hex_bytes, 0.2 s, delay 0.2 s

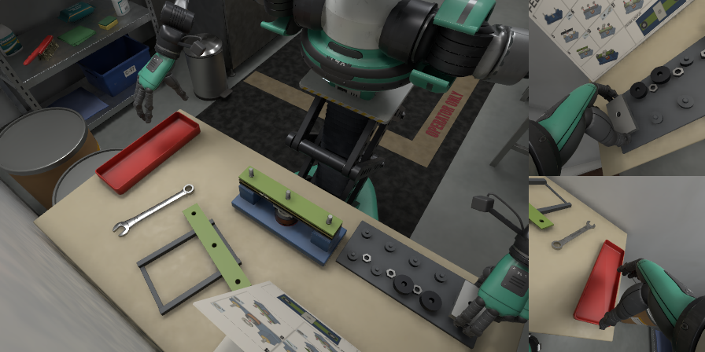R -276 586 669, 1 100 -1, -74 1 -67, 96, tips 15 -12 123, 21 106 124, 4 106 125, -13 107 122, -28 104 102. L 375 662 181, 1 100 0, 61 -1 79, 75, tips 15 -3 124, 24 -93 126, 7 -93 125, -10 -42 56, -22 -42 51. Base. Camera 1542, -2 80 60, 100 3 0

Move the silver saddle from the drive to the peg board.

8008008008008008000008008008008008008008008008008008008008008008007FE7FD819800800800604800800800800800800800800800800800800800800800800800800
